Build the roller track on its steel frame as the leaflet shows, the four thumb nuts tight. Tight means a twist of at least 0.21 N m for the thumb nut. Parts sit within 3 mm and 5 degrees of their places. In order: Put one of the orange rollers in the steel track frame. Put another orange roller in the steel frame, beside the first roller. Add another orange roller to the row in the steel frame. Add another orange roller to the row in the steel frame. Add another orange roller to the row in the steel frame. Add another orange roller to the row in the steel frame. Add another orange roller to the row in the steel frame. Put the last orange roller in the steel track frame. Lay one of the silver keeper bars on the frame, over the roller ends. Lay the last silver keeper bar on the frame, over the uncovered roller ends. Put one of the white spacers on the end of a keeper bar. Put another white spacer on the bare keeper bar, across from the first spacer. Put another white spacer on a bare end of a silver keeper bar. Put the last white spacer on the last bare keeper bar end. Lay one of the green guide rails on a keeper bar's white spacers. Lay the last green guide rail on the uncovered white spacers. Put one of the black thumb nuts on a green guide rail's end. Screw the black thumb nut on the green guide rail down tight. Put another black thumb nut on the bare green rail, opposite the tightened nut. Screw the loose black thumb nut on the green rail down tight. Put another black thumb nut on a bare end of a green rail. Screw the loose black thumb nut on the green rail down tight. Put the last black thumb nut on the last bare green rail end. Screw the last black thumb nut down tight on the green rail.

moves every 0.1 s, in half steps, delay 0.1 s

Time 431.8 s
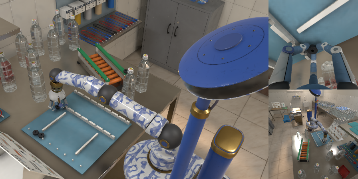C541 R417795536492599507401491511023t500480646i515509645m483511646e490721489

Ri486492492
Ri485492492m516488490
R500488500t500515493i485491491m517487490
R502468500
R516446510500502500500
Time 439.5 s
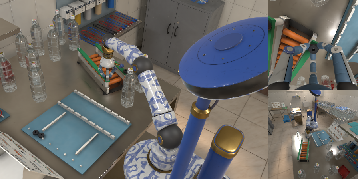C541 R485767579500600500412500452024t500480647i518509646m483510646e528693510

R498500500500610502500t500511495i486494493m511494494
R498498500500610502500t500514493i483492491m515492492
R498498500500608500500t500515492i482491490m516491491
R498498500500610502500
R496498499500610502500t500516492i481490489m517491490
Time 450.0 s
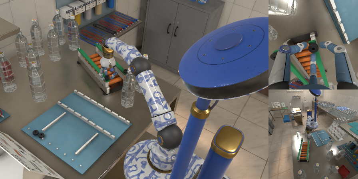C541 R485767579500600500401500510038t500473646i524514646m477513647e526693509

R500500500502388499500
R500500500500388500500
R500498500500396500500
R500500500500434500500
R500500498500474500500
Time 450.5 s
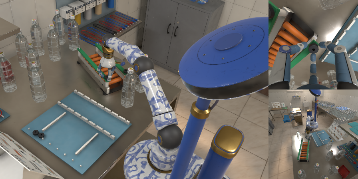C541 R485767579500600500440500420038t500473646i524514646m477513647e530694511

hold
hold
R500498500500496500500t500502500i498499500m503498500
R500498500500490500500t500504500i496498500m505497500
R500500500500488500500i496498500
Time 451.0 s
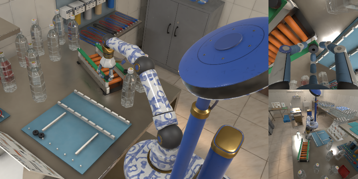C541 R485767579500600500450500413038t500473646i524514646m477513647e530694512

R500502500500496500500t500504500i496497500m503498500
R500502500500538500500t500499500i500499500m502499499
R500500500500584500500t500505498i493496497m509495496
R500500500500608500500t500512495i485491492m517490491
R500500500500612500500t500518491i477487486m524486484
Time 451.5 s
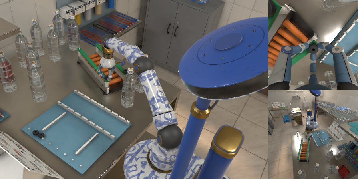C541 R485767579500600500430500428027t500477646i519511646m482511646e529694511

R502498500500614502500t500518491i476488485m524485483
R500498500500614502500t500516492i477490486m523485485
R500498500500614500500m521485486
R500498500500612500500m521484486
R500496500500610502500i477492487
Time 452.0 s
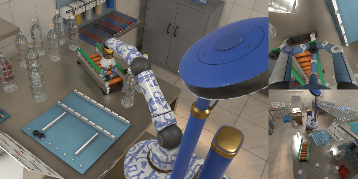C541 R485768579501600500406500534022t500480645i518507645m485511645e525693508

R500496500500612502500
R500498500500614500500
R500496500500614500500
R500496502500614502500i477493488m521485486
R500496502500614502500
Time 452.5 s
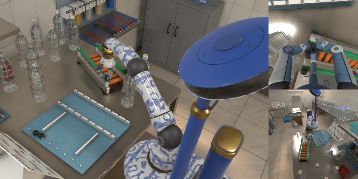C541 R485768579501600500483500598022t500480645i518508645m485510645e521694506

R500496502500612502500
R500496502500612500500
R500496500500612500500t500515492i478494488m521485486
R500496500500614500500
R500496500500614502500t500514493i479494489m520486487
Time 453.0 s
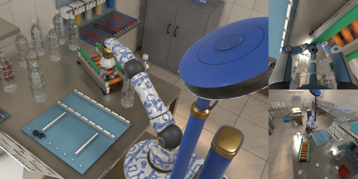C541 R485768579501600499569500572022t500480645i517508645m484510646e518695505

R500496500502612500500m521486486
R500496500500614500500m522486486
R500496500500604500500t500515493
R500496500500564500500
R500496500502526500500
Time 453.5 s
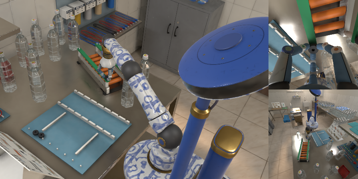C541 R485768579500600499598500478022t500480645i516510645m483509646e515696504

Rt500512495i483493491m519488489
Rt500509496i486495493m516490491
R500496500500500500500t500508497i488496495m513492493
R500496500500504500500t500503499i496498498m505497498
R500496500500510500500t500500499i500500499m500500499
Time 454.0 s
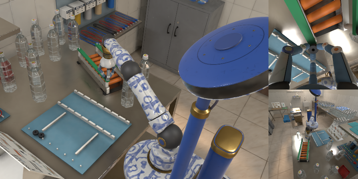C541 R485768579500600500594500467023t500480645i516510645m483509646e514695503

R500496500500514500500t500499500i501501500m499500500
R500498500500504500500t500498500i501501500m499500500
R500500500500460500500t500498500i501501500m499500500
R500500500500414500500t500497500i502502500m498501500
R502500500500388500500t500499500
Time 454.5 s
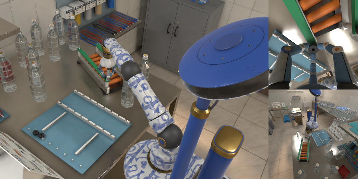C541 R485767579500600500596500472028t500477645i519511646m480511647e515696503

R502500500500386498500i501501500m499501499
R500500500502386499500i502501500m498502499
R500500500500384500500t500498501i503501501m498502500
R502500499500384500500t500497501m498502501
R500500500500386500500t500497501
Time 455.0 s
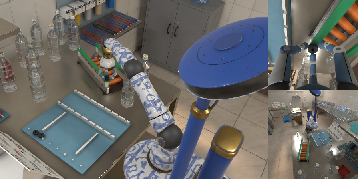C541 R485767579500600500564500577035t500475646i522513646m477513646e519694505

R500498500500386498500i502500500
R500498500500386498500
R500500500500386500500t500499500
R500500500500386500500
R502500500500384500500
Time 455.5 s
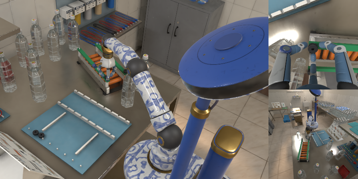C541 R485767579500600500474500597038t500473646i524513646m477514647e522694507

R500500500500384498500
R500500500500386498500
R500500498500386500500
R502498500500384500500
R502498500502384500500
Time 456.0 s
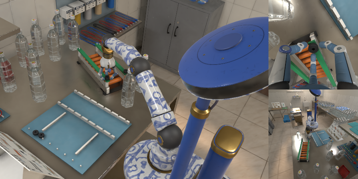C541 R485767579500600500403500524039t500472646i524513646m477514647e526693509

R500500500500386500500
R500500498500386498500
R500500500500384498500
R500500500502394500500
R500500500500432500500
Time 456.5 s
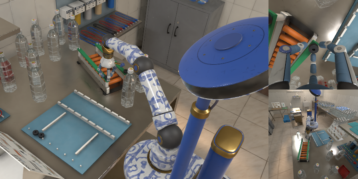C541 R485767579500600500432500427039t500472646i524513646m477514647e529694511

R500498500500474500500
R500500500
hold
Rt500502500i498499500m503498500
R500498500500496500500t500505500i496498500m504497500
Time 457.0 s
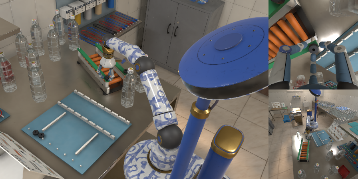C541 R485767579500600500458500409039t500472646i524513646m477514647e530694512

R500498500500490500500m505497500
R500500500500488500500t500505500i496498500m504498500
R500502500500496500500t500501500i498500500m501500500
R500502500500540500500t500505498i493497497m508496496
R500500498500586500500t500511495i486492493m515491492
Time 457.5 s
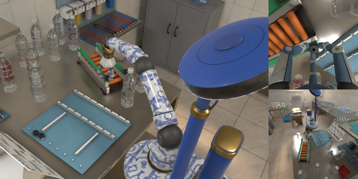C541 R485767579500600500463500407028t500478646i520511646m481511647e531694512

R500500500500610500500t500514493i482490490m519488489
R500498500500614500500t500513494i482491490m519488489
R500498500500614502500i482492491m518488490
R500498500500616502500i482493491m517488490
R500498500500616500500i481494491
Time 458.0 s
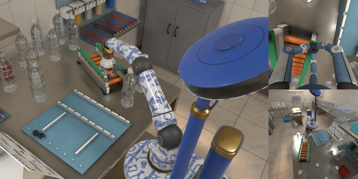C541 R485768579500600500403500475022t500481645i519508645m484511646e527693510

R500498500498614500500t500512495m516488490
R500498500500616502500
R500498502500614502500t500511495i482495492m516489491
R500498502500614502500
R500498502500616500500i483496493m515490492
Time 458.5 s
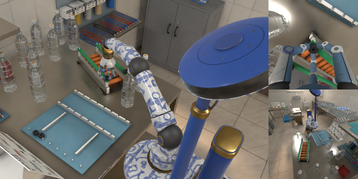C541 R485768579500600500432500573023t500481645i518508645m484510646e523693508

R500496502500616500500t500511495i484497493
R500498502500614502500m514491492
R501498502500616502500t500510495i486497493
R502498500500614500500t500510496i487497494m514492492
R500498500500614500500t500509496
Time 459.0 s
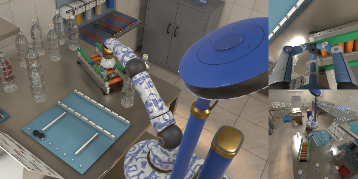C541 R485768579500600499541500591023t500480645i517509645m483509646e519694506

R500496500500616502500
R502496500500616502500
R500498500500616500500
R500498500500614500500
R500496500500606500500
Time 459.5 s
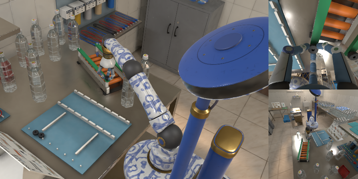C541 R485768579500600499600500508023t500481645i517509645m483510646e515695504

R500496500500568500500
R500496500500526500500
hold
hold
hold
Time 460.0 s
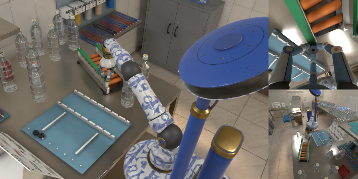C541 R485768579500600499594500467023t500481645i517509645m483510646e515696503

hold
hold
R500494500
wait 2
R500492500500506500500t500505498i493498497m508495496
R500492500500512500500t500499500i500499500m501500500
R500494498500514500500i501500500m499500500
R502496499500504500500t500498500i501501500m499500500
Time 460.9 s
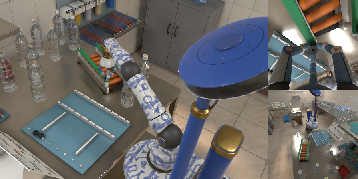C541 R485767579500600500593500462025t500480645i518509646m481512647e515696504

R502500499500458500500t500498500i501502499m499500499
R500500500500410500500t500497500i502502500m498501500
R500500500502386500500t500496500i503502500m497502500
R502500500502380500500
R502500500500380498500m498501500
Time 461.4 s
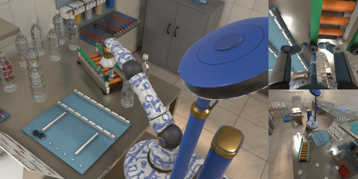C541 R485767579500600500593500536034t500475646i521512646m478513647e517694504

R500500500500380498500t500499501i502501501m498501500
R500500500500380500500t500499501i502501501
R502500499500380500500t500498501
R500500500500382498500i501501500
R500498500502380499500
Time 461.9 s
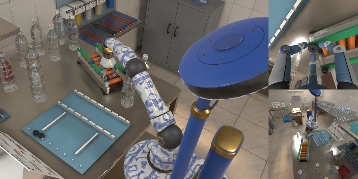C541 R485767579500600500520500598038t500473647i523513647m476514647e520694506

R500498500500382500500
R502498500500380500500
R500502500500382500500
R500500500500380498500
R500500498500380498500
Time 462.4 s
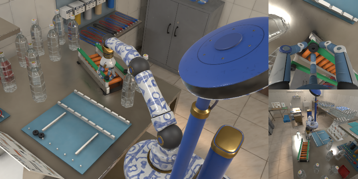C541 R485767579500600500415500552039t500472647i524514646m476514647e525693508

R500500500500380500500
R500500500500382500500
R500500500500382498500
R500500500500382498500
R500498500500382500500
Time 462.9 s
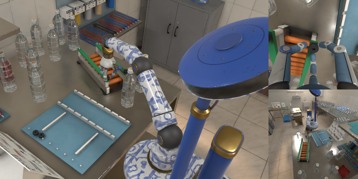C541 R485767579500600500410500456039t500472647i524514646m476514647e528693510

R502498500500382500500
R502500499502388500500
R500500498502428500500
R500498500500474500500
hold
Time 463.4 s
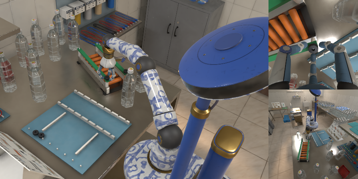C541 R485767579500600500475500403039t500472647i524514646m476514647e531694512

hold
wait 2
R500502500
R500504500
hold
hold
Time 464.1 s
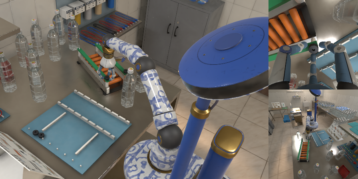C541 R485767579500600500475500403039t500472647i524514646m476514647e531694512

hold
R500498498500504500500t500505500i496498500m504497500
R500498498500508500500
R500498500500510500500t500506500i496498500m504498500
R500500500500516500500t500505500i496498500m504498500
R500502500500544500500t500501500i499500500m501500500
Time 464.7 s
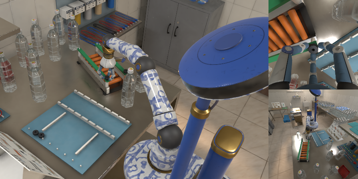C541 R485767579500600500470500405030t500478647i520512646m480511647e531694512

R500500500500572500500t500506498i493496497m508495497
R500500500500588500500t500510495i488493494m513491493
R500500500500590500500t500513493i484491491m517489490
R500498500500590500500t500512494i485491492m515489491
R500498500500592502500i484491492m515488491
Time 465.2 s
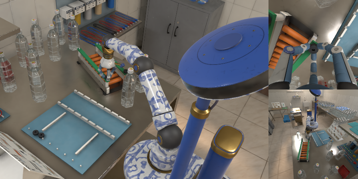C541 R485768579500600500420500440023t500481646i517510645m484512646e529693511

R500498500500592502500t500515493i481490490m518486489
R502496500500590500500t500516492i480489488m518486488
R501496502500590500500i480489489
R501496502500590500500i481490489m518486489
R502496500500590502500
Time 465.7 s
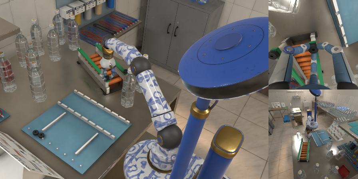C541 R485768579500600500404500529022t500481646i517509645m484512645e525693509

R500496500500590502500t500515492m516485489
R500496500500592500500
R500496500500590500500
R502496500500590500500
R502496500500592502500
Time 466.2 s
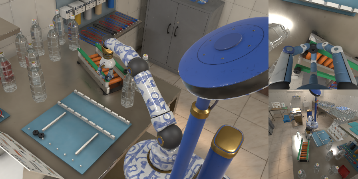C541 R485768579501600500450500587022t500481646i517509645m484511646e523693507

R502496500500592502500
R502496500500590500500t500514493i483493491m514487491
R500496500500590500500t500512495i485495493m510488493
R500496500500590500500i485496493
R500496500500592500500t500514494i482495492m512485492
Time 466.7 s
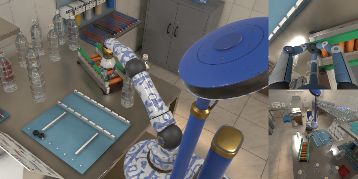C541 R485768579500600500531500595023t500480646i518508645m485512645e520694506

R500496500500592500500t500516492i480495490m513484490
R500496500500590502500t500517491i478494489m514482489
R500496500500588502500t500516492i478495489m513482489
R500496502502566500500i478496490m512481490
R500496502502544500500i477498490m511479490
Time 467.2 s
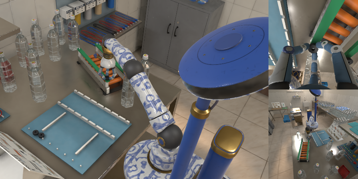C541 R485768578500600499591501542023t500480646i519506645m486513645e517695505

R500500500498486500500
Ri478501490m512478488
hold
R503500497
hold
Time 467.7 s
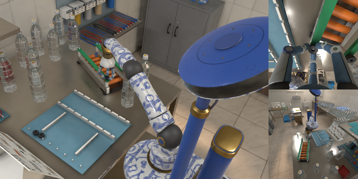C541 R485768579500600499592501538022t500481646i517506645m482511646e517695505

R503500497500508500500
R503498497502526500500
R503498495502542500500t501516492i478500490m516480488
R503498495500548500500
R505498497500550500500i476502489
